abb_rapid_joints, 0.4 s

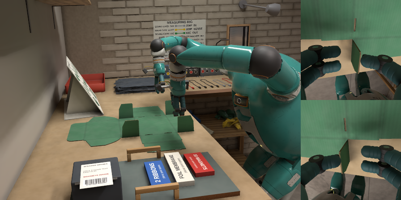R joints 134 79 -87 107 -61 78 -34, 491 -158 104, -1 26 -97, 0 -97 -26, 27, tips 0 -22 129, 12 22 131, -12 21 130. L joints 139 77 -93 107 -59 76 -35, 491 148 105, -1 -27 -96, 0 -96 27, 26, tips 0 22 129, 12 -21 131, -12 -21 130. Torso joints 341. Base. Camera 749 1202 455, -14 -95 -27, -99 16 -3
T_ROB_R: MoveAbsJ [134.0,78.8,-86.9,107.4,-61.2,78.4,-33.8], vmax, fine, tool0;
T_ROB_R: g_MoveTo 26.7;
T_ROB_R: Set_thumb [0.0,-22.3,129.2];
T_ROB_R: Set_index [11.5,21.6,131.1];
T_ROB_R: Set_middle [-11.5,21.5,130.3];
T_ROB_L: MoveAbsJ [138.8,77.4,-92.9,106.8,-58.8,75.7,-34.6], vmax, fine, tool0;
T_ROB_L: g_MoveTo 26.0;
T_ROB_L: Set_thumb [0.0,22.0,129.4];
T_ROB_L: Set_index [11.5,-21.4,131.0];
T_ROB_L: Set_middle [-11.5,-20.9,130.4];
Set_torso [341.4];
Set_base [0.0,0.0,0.0];

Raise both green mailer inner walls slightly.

T_ROB_R: MoveAbsJ [131.5,81.1,-91.5,97.5,-65.0,82.2,-47.3], vmax, fine, tool0;
T_ROB_R: g_MoveTo 26.8;
T_ROB_R: Set_thumb [0.0,-22.5,128.5];
T_ROB_R: Set_index [11.5,21.5,131.3];
T_ROB_R: Set_middle [-11.5,21.2,130.1];
T_ROB_L: MoveAbsJ [135.9,79.5,-97.2,96.8,-62.6,80.0,-47.7], vmax, fine, tool0;
T_ROB_L: g_MoveTo 26.4;
T_ROB_L: Set_thumb [0.0,21.9,129.4];
T_ROB_L: Set_index [11.5,-21.5,130.8];
T_ROB_L: Set_middle [-11.5,-20.4,130.5];
Set_base [-0.1,-0.1,0.0];
